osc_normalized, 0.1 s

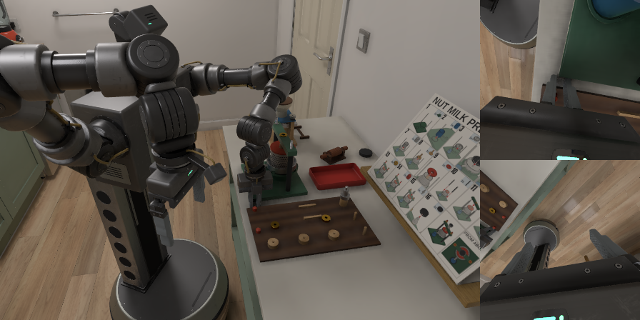R 423 -387 344, 0 0 -100, 0 -100 0, 110. L 414 40 12, 0 0 -100, 87 50 0, 14. Base. Camera 686 -755 768, -31 77 -56, 93 36 -2

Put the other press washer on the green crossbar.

[0.000, 0.000, 0.000, 0.000, 0.000, 0.000, -1.00, 0.000, 0.000, 0.000, 0.000, 0.000, 0.000, 0.80, 0.000, 0.000, 0.000]
